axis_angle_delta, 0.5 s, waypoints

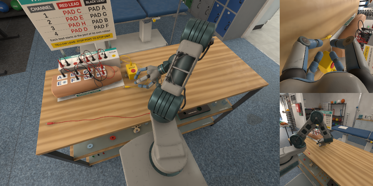R 518 -17 874, 23 77 -60, 80 21 57, 35, tips 0 -27 158, 27 0 157, 0 27 158, -27 0 157. Base. Head -18 56. Camera 8 141 1525, 53 -17 -83, -31 -95 0

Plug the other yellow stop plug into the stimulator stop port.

position: 0.4 2.1 -0.1; gripper: 3.4; index: 0.0 0.0 0.1; middle: 0.0 0.0 0.0; ring: 0.0 0.0 0.1
base: 0.0 0.0 0.0
head: 0.1 0.0
